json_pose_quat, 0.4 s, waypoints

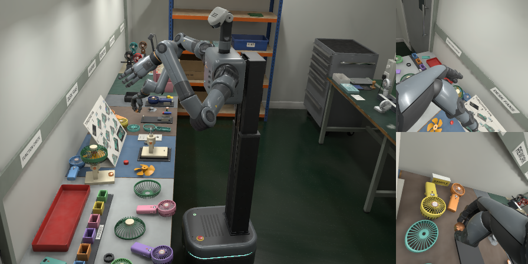R 509 -447 117, 1 0 -100, 65 -76 0, 18, tips 17 28 123, 25 64 125, 6 62 124, -13 42 57. L 534 211 584, 48 -70 -53, -63 -69 35, 96, tips 17 13 122, 29 -106 123, 6 -107 125, -18 -107 121. Base. Camera 515 1933 1128, -16 -88 -44, -99 16 4
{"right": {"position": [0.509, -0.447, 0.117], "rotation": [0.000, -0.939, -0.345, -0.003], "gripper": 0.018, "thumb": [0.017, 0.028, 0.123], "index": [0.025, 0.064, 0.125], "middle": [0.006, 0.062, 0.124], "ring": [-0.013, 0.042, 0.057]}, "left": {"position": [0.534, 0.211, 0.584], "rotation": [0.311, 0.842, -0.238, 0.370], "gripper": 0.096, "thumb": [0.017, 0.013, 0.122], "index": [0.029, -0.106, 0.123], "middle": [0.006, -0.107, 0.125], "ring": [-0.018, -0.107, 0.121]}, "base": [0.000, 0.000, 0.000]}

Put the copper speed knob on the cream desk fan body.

{"right": {"position": [0.446, -0.309, 0.121], "rotation": [0.002, -0.920, -0.392, -0.002], "gripper": 0.003, "thumb": [0.018, 0.040, 0.120], "index": [0.024, 0.056, 0.122], "middle": [0.006, 0.058, 0.123], "ring": [-0.013, 0.042, 0.056]}, "left": {"position": [0.535, 0.211, 0.584]}}
